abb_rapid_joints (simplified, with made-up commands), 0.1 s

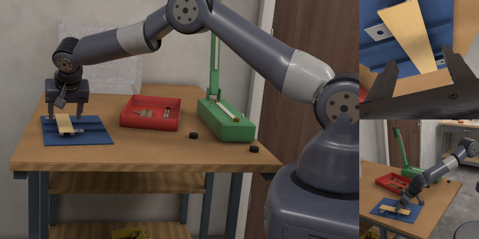R joints 2 71 38 -33 53 65, 781 -125 56, 34 -44 -83, 79 62 0, 64. Torso joints 471. Base. Camera 93 932 402, 30 -92 -26, -94 -33 8
MoveAbsJ [2.4,70.7,37.5,-32.5,52.9,65.2], v10, fine, tool0;
g_MoveTo 63.8;
Set_torso [471.2];
Set_base [0.0,0.0,0.0];

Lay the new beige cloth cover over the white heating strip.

MoveAbsJ [3.5,74.1,33.6,-32.0,52.6,63.7], v200, fine, tool0;
Set_base [0.0,-0.1,0.0];
